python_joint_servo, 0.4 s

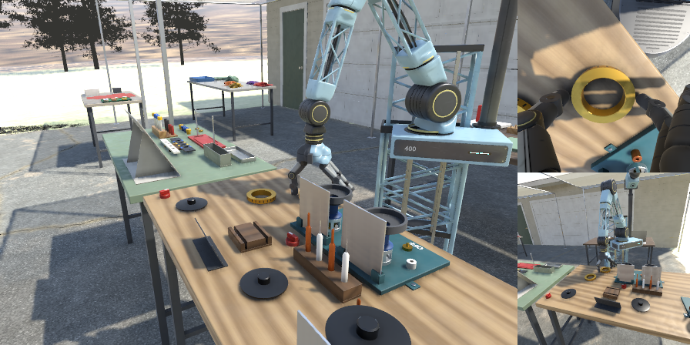R joints 58 28 3 136 -3 17 -142, 310 -356 889, 0 2 -100, 0 100 2, 110, tips 0 -68 176, 30 123 159, 0 65 178, -30 124 157. Torso joints 534. Base. Camera 1430 -121 1362, -88 -34 -33, -36 93 -3
arm.servo_j([1.017, 0.482, 0.057, 2.377, -0.057, 0.301, -2.485])
arm.gripper.move(0.110)
arm.move_thumb(0.000, -0.068, 0.176)
arm.move_index(0.030, 0.123, 0.159)
arm.move_middle(0.000, 0.065, 0.178)
arm.move_ring(-0.030, 0.124, 0.157)
torso.move(0.534)
base.move(0.000, 0.000, 0.000)

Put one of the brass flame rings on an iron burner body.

arm.servo_j([1.016, 0.492, 0.056, 2.379, -0.059, 0.288, -2.483])
arm.gripper.move(0.109)
arm.move_index(0.030, 0.125, 0.157)
arm.move_middle(0.000, 0.064, 0.178)
arm.move_ring(-0.030, 0.124, 0.156)
